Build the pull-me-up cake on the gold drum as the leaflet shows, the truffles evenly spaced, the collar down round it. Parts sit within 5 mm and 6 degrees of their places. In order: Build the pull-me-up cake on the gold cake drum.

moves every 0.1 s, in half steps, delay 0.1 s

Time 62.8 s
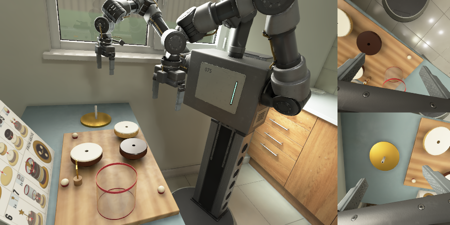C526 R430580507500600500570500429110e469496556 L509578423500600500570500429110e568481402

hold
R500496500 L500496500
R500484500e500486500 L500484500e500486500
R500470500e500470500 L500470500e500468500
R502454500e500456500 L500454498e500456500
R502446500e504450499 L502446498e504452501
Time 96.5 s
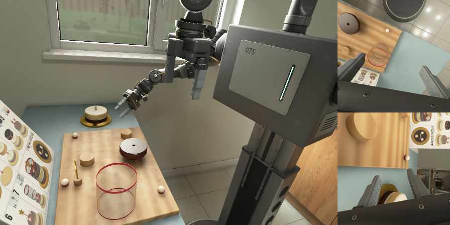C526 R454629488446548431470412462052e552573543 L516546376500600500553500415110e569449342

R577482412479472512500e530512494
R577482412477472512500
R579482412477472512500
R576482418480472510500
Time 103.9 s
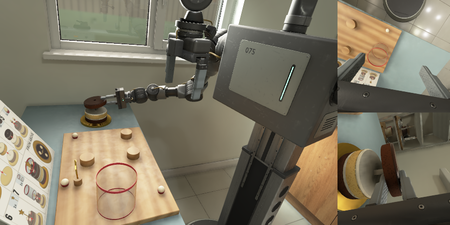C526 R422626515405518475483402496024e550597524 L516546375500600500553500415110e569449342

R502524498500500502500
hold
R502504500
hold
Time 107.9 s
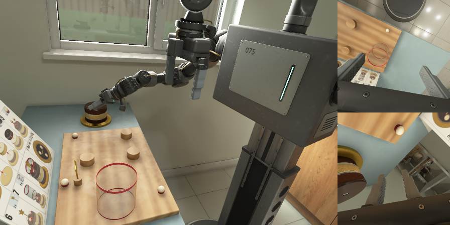C526 R420621474423563488488467406033e520581530 L516546376500600500553500415110e569449342

R479538424547466479500
R483550433540468482500
R487562444532472484500
R493562464519482488500
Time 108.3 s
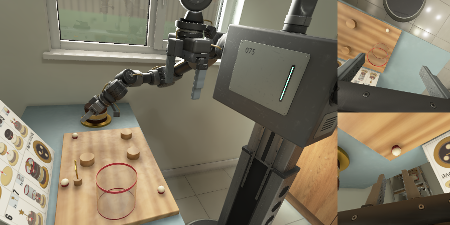C526 R416631461434574493507496400033e504583518 L516546375500600500553500415110e569449342

R498552481507490493500
R501530496
R502512500500500500500
hold
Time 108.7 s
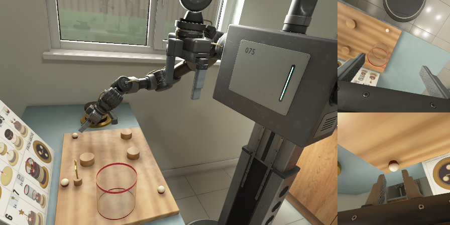C526 R416638459436577493511500401033e503585514 L516546376500600500553500415110e569449342

hold
hold
R488514498500500500504
R476528497
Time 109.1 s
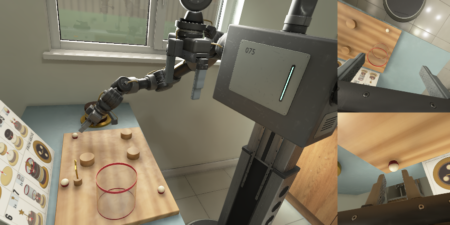C526 R415639458436577493511500401033e503585514 L516546375500600500553500415110e569449342

R470536496
R468536496
R472534496
R476528497
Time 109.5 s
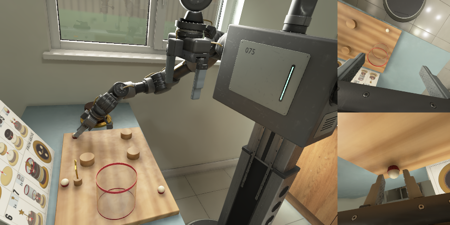C526 R409646458436577493511500401037e501588509 L516546375500600500553500415110e569449342

R486516497
hold
R500500500
R502500500
hold
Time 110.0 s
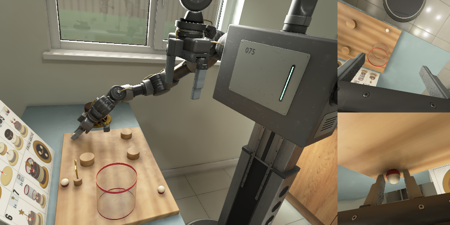C526 R407648457436577493511500401037e500588507 L516546375500600500553500415110e569449342

R500500500500500500497
R500500500500500500496
hold
R502500500500500500497
hold
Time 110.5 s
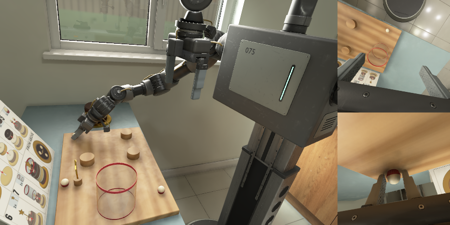C526 R407648457436577493511500401033e500588507 L516546375500600500553500415110e569449342

R500498500500500500497
hold
R500498500500500500497
hold
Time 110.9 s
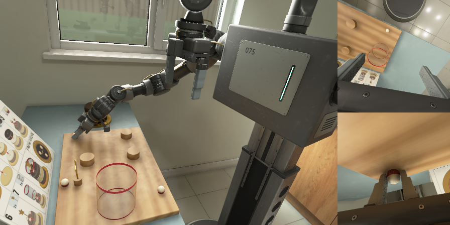C526 R407648457436577493511500401026e500588507 L516546375500600500553500415110e569449342

hold
R500500498
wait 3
R500472500
R501444504
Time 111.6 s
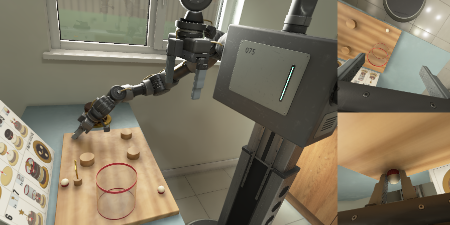C526 R407648457436577493511500401025e500588507 L516546375500600500553500415110e569449342

R500422520500504500500e489470526
R501422543500508500500
R499434573500514500500
R500452598500518500500
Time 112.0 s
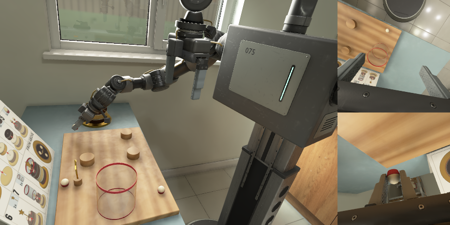C526 R407635461436576494508500400025e499584512 L516546375500600500553500415110e569449342

R499466614500520500500
R500472618500520500500
R501478616500522498500
R500480618500522498500
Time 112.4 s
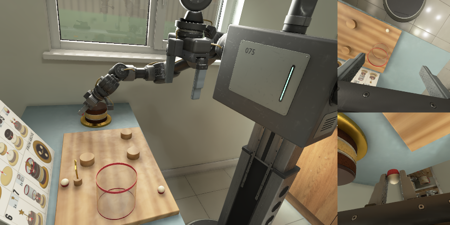C526 R407627485436576503494499400025e503574525 L516546376500600500553500415110e569449342

R501484616500522500500
R503488617502522500500
R504500603502518500500e518468530
R501512586500516500500e514478521
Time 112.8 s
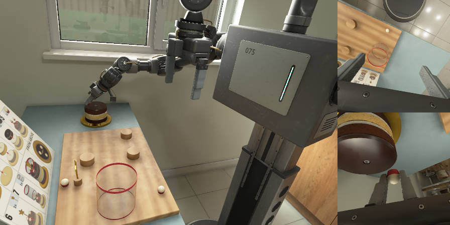C526 R407624506437577512481500402025e506568531 L516546375500600500553500415110e569449342

R501524555
R501534525500506500500
R501524504502502500500
hold
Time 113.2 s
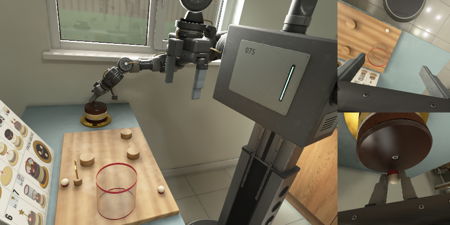C526 R408628518438577517473499404025e509566533 L516546376500600500553500415110e569449342

R500500500
hold
hold
R500500500500500500512
hold
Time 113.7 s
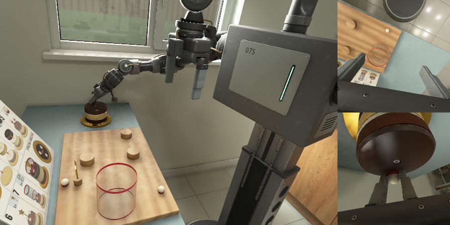C526 R408629518438577517473500404025e509567533 L516546375500600500553500415110e569449342

hold
hold
hold
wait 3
R517478495
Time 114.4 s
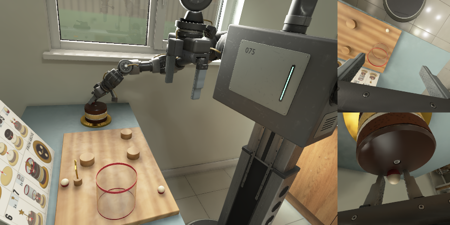C526 R408630519438577517473500404037e509567533 L516546376500600500553500415110e569449342

R531456488
R533432478498498498500
R524424464499496496500
R516440432496490491500e465470493
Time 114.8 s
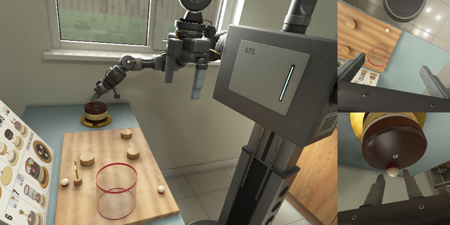C526 R413620516438577516474500404037e510562536 L517546376500600500553500415110e569449342

R512472402495486485500e447488471
R511492386495484483500e438502455
R511500384495484483500e437500450
R513502384495482483500e435490450
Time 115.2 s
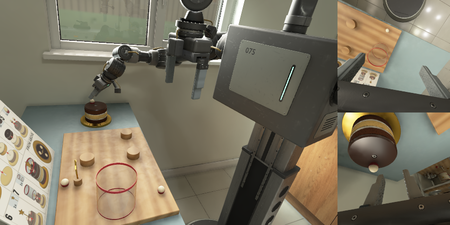C526 R415615497444583509483499402037e499561529 L516546375500600500553500415110e569449342

R515500385495482483500e434486446
R514500393495484483500e438490442
R512500402497486485500e445492442
R510500410499488485500e448482446
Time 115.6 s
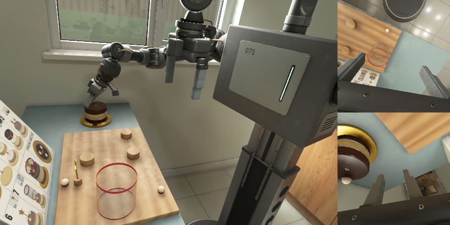C526 R417615477452588502492498400037e490559521 L517546376500600500553500415110e569449342

R511502415499488485500e449474449
R509500414499488485500e451466449
R512500413499486485500e452466445
R511498406499486485500e452464437
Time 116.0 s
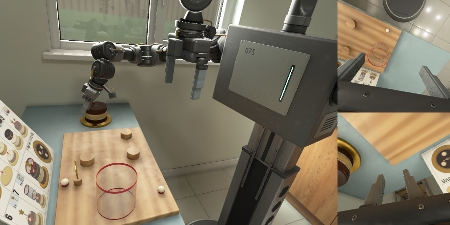C526 R419615460461592497501497400037e480555511 L516546376500600500553500415110e569449342

R515500399501486484500e450466424
R514500391501484484500e451468410
R515502387504484482500e454466403
R515502385504484482500e460460398
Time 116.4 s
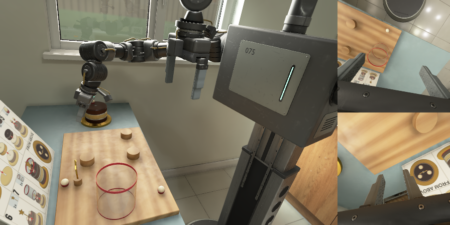C526 R422615440471596494510497401037e470548496 L516546376500600500553500415110e569449342

R515500387504484482500e464456388
R515498387504484482500e471452382
R515498387505484485500e479456373
R515500387505484485500e488452367
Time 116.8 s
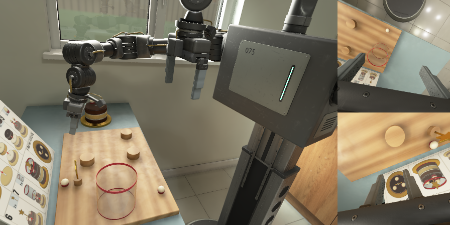C526 R425616414486599494522498403037e461537467 L516546376500600500553500415110e569449342

R516506391507484485500e502460362
R513520397507484485500e515468354
R512538411507486487500e525492358
R507562434504490493500e527522387
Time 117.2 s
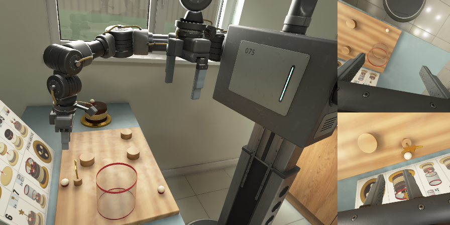C526 R428619393497600498533499406037e463531438 L516546375500600500553500415110e570449342

R505578456503494496500
R502578480
R502562492
R500534500500500500500
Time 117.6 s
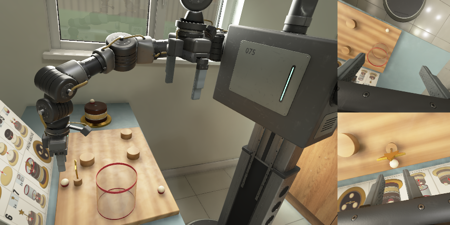C526 R428632385500600500536500407037e469541425 L516546375500600500553500415110e570449342

hold
hold
hold
hold
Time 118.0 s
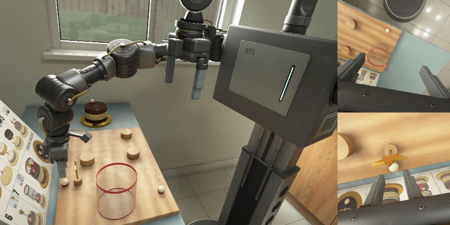C526 R429635385500600500537500407037e469542424 L516546375500600500553500415110e569449342

hold
hold
R500500500
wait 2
R500518502
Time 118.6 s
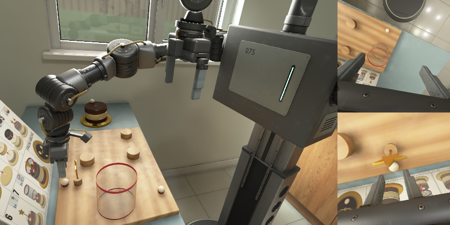C526 R428635385500600500537500407037e469542424 L516546375500600500553500415110e570449342

R500538502
R500550500
R498550498
R498546498
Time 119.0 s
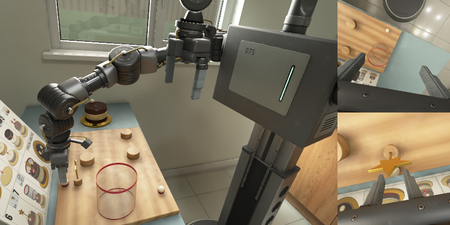C526 R428642385500600500536500407037e472547421 L516546376500600500553500415110e570449342

R500540498
R500524500
hold
hold
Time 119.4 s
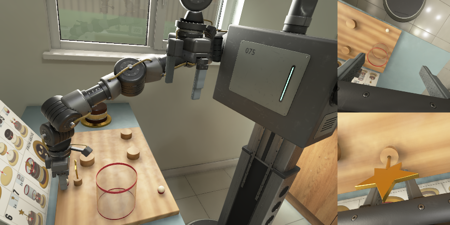C526 R428649385500600500537500407037e477555415 L516546375500600500553500415110e570449342

hold
R500498500500500500497
R500498498500500500496
hold
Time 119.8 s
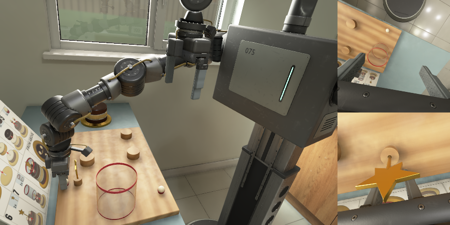C526 R428649385500600500537500407033e477554415 L516546375500600500553500415110e569449342

R500500500500500500497
hold
R500500500500500500497
hold
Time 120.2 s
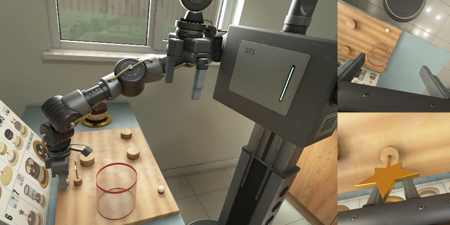C526 R428649385500600500536500407027e477555414 L516546375500600500553500415110e570449342

R502500500500500500497
hold
hold
hold
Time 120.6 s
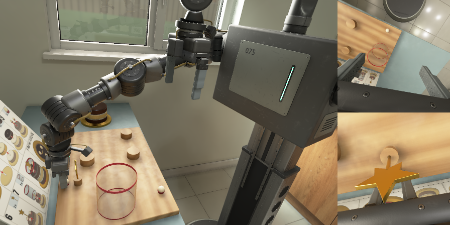C526 R428649385500600500537500407025e477554415 L516546375500600500553500415110e570449342

hold
R500474500
R500444500
R498414500
R501404504e457422552
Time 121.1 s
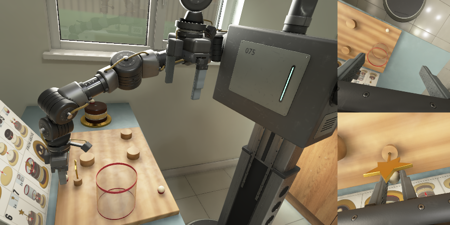C526 R428640385500600500536500407025e472547421 L516546375500600500553500415110e569449342

R501396516e459420561
R501402533e463424570
R497424563498502500500e462432596
R497452593498504498500e469450614
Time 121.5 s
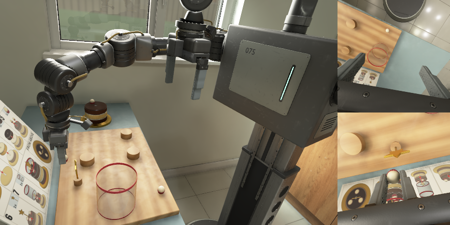C526 R428623389499600500537500407025e466535431 L517547375500600500553500415110e569449342

R497472616500504498500e475466621
R496482618500504498500
R497488616
R497490614
